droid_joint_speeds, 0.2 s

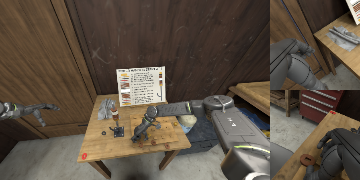R joints 76 44 -112 99 128 -49 -54, 358 -97 31, -44 1 -90, -1 100 2, 26, tips 13 13 91, 13 67 91, 5 36 62, -8 34 56, -18 33 51. L joints 109 78 -118 94 117 -44 -6, 521 370 202, -9 -33 -94, -97 26 0, 81, tips 13 10 103, 18 -89 104, 3 -90 105, -11 -90 102, -24 -88 86. Torso joints 719. Base. Camera 138 -16 621, 76 -16 -62, -21 -98 0

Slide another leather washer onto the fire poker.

[-0.02, -0.03, -0.06, -0.02, 0.01, 0.06, -0.05, 0.72, 0.000, 0.005, 0.001, 0.003, -0.015, 0.001, 0.000, 0.000, 0.000, 0.000, 0.000, -0.006, 0.000, 0.000, 0.000, -0.01, 0.00, 0.00, 0.00, 0.00, 0.01, -0.01, 0.00, 0.000, 0.000, 0.000, 0.000, 0.000, 0.000, 0.000, 0.000, 0.000, 0.000, 0.000, 0.000, 0.000, 0.000, 0.000, 0.003, 0.000, 0.000, 0.00]
